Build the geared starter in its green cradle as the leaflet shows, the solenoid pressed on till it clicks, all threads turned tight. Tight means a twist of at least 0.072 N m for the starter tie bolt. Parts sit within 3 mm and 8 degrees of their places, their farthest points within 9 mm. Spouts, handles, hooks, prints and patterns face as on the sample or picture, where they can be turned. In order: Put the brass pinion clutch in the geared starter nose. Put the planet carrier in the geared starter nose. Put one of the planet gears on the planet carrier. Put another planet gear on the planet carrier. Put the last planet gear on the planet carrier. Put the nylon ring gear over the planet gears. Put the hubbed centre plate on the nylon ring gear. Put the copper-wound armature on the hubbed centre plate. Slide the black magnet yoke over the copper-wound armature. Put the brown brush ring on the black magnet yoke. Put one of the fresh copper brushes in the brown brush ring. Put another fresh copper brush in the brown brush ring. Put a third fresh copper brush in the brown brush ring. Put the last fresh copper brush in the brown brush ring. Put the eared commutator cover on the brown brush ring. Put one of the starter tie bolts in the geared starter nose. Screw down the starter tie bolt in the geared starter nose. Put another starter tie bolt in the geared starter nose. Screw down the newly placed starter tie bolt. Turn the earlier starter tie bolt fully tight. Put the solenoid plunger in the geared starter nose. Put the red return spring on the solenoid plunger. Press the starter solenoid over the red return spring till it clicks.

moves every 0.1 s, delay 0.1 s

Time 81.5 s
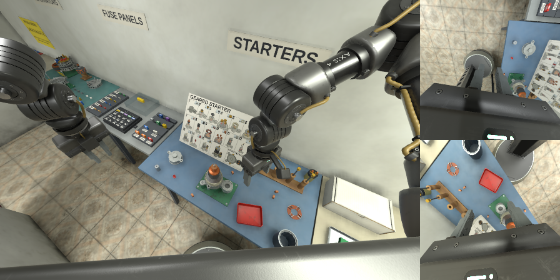C550 R543626309507599487413500451086e589527332 L415607321500600500565500576026e375502289

R533540472496519498500e527539500
R532540470496518498500e526540497
R531539468497516499500e528540494
R530538466497515499500e531544491
R528537465497513499500e535551485
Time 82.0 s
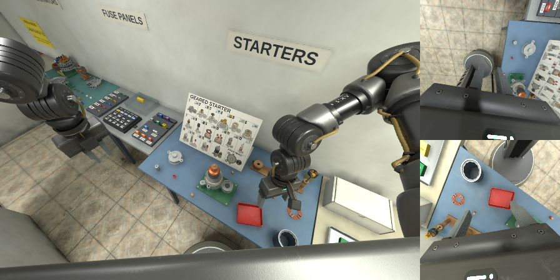C550 R559646294504598480402500480086e603547330 L415607321500600500565500576026e375502289

R528537464497511499500e538555478
R527537463498509500500
R526536463499506500500e537550467
R523534466500503500500e532544467
R518529473
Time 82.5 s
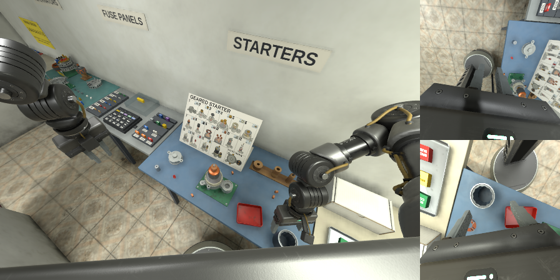C550 R572665276502597476400500493086e621573316 L415608321500600500565500576026e375502289

R512522484
R506514493e510514486
R502506499e506507492
R500502499e501504497
hold
